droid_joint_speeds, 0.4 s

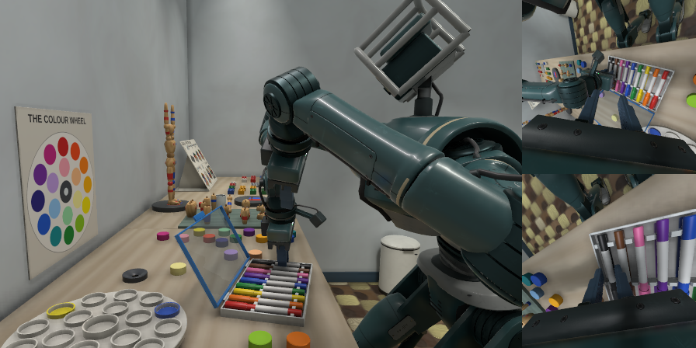R joints 106 -2 -113 96 109 -83 -76, 344 14 24, -8 -29 -95, 21 93 -30, 21. L joints 70 68 -44 118 -54 87 -142, 350 187 220, -7 -66 -75, 28 71 -65, 34. Torso joints 268. Base. Camera 414 786 331, -2 -99 -13, -100 2 1

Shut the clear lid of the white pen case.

[0.00, 0.00, 0.00, 0.00, 0.00, 0.00, 0.00, 0.84, 0.00, 0.00, 0.00, 0.00, 0.00, 0.00, 0.00, 0.69, 0.000, 0.000, 0.000, 0.000]
